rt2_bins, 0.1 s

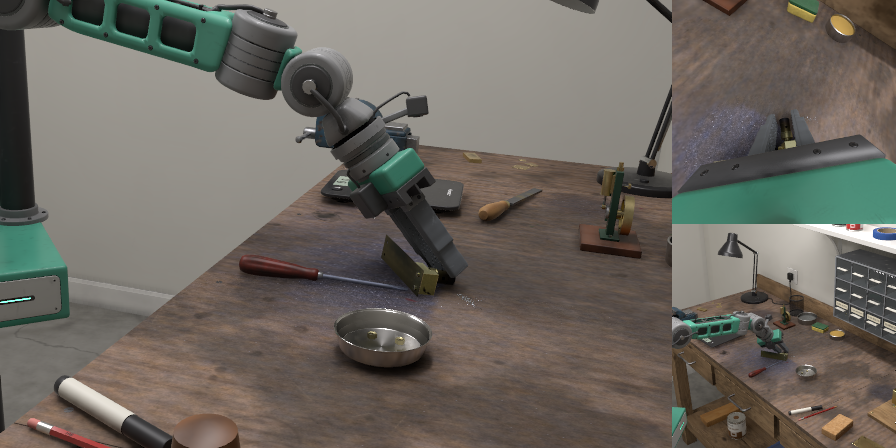R 543 550 24, 40 50 -77, 91 -15 38, 26. Camera 1207 6 338, -82 48 -31, 49 87 6

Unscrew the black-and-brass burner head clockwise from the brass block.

0 129 128 128 131 142 126 182
